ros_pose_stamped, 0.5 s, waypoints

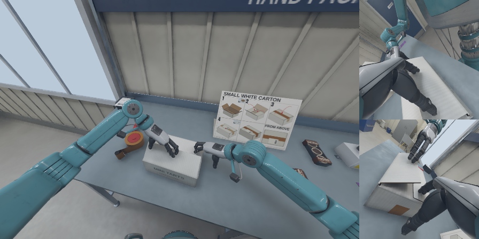R 420 -117 108, 14 17 -97, 63 74 22, 96, tips 15 -12 123, 20 96 127, 4 103 126. L 422 77 163, 0 -1 -100, 32 95 -1, 96, tips 15 12 123, 21 -102 125, 5 -107 125. Base. Head 0 42. Camera 121 0 619, 74 0 -67, 0 -100 0
right_pose: {position: {x: 0.4205, y: -0.1174, z: 0.1076}, orientation: {x: 0.342, y: 0.933, z: 0.105, w: 0.039}}
right_gripper: {position: 0.0960}
right_thumb: {thumb_x: 0.0147, thumb_y: -0.0119, thumb_z: 0.1231}
right_index: {index_x: 0.0205, index_y: 0.0964, index_z: 0.1265}
right_middle: {middle_x: 0.0042, middle_y: 0.1033, middle_z: 0.1259}
left_pose: {position: {x: 0.4222, y: 0.0774, z: 0.1627}, orientation: {x: -0.164, y: -0.986, z: 0.003, w: 0.002}}
left_gripper: {position: 0.0960}
left_thumb: {thumb_x: 0.0149, thumb_y: 0.0121, thumb_z: 0.1231}
left_index: {index_x: 0.0213, index_y: -0.1018, index_z: 0.1255}
left_middle: {middle_x: 0.0048, middle_y: -0.1070, middle_z: 0.1250}
base: {forward: 0.0000, left: 0.0000, turn_left: 0.000}
head: {pan: 0.000, tilt: 0.733}

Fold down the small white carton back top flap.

right_pose: {position: {x: 0.4207, y: -0.1185, z: 0.1051}, orientation: {x: 0.342, y: 0.934, z: 0.100, w: 0.036}}
right_gripper: {position: 0.0953}
right_thumb: {thumb_x: 0.0149, thumb_y: -0.0115, thumb_z: 0.1233}
right_index: {index_x: 0.0208, index_y: 0.0911, index_z: 0.1273}
right_middle: {middle_x: 0.0042, middle_y: 0.1059, middle_z: 0.1254}
left_pose: {position: {x: 0.4408, y: 0.0727, z: 0.1166}, orientation: {x: -0.159, y: -0.987, z: 0.001, w: -0.001}}
left_thumb: {thumb_x: 0.0150, thumb_y: 0.0115, thumb_z: 0.1231}
left_index: {index_x: 0.0216, index_y: -0.1056, index_z: 0.1238}
left_middle: {middle_x: 0.0023, middle_y: -0.1060, middle_z: 0.1253}
base: {forward: 0.0001, left: 0.0001, turn_left: 0.000}
